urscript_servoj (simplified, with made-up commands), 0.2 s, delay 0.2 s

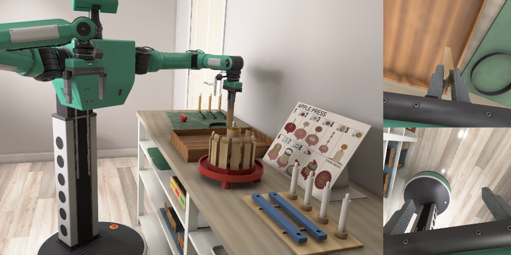R joints 119 67 -100 120 -72 98 -127, 463 -327 321, 0 0 -100, 0 -100 0, 110. L joints 76 87 -73 111 -90 93 -92, 460 519 194, -1 0 -100, -90 43 1, 13. Torso joints 689. Base. Camera 1413 -971 530, -61 75 -26, 77 64 5
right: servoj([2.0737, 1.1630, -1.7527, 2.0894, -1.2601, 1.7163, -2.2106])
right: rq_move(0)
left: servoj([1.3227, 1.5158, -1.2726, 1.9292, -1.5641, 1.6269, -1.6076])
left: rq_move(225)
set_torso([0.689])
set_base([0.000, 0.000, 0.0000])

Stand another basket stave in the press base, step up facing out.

right: servoj([2.0747, 1.1642, -1.7520, 2.0905, -1.2589, 1.7170, -2.2102])
left: servoj([1.4046, 1.2184, -1.3168, 1.8438, -1.5953, 1.6870, -1.6831])
left: rq_move(255)
set_base([0.000, 0.000, 0.0001])
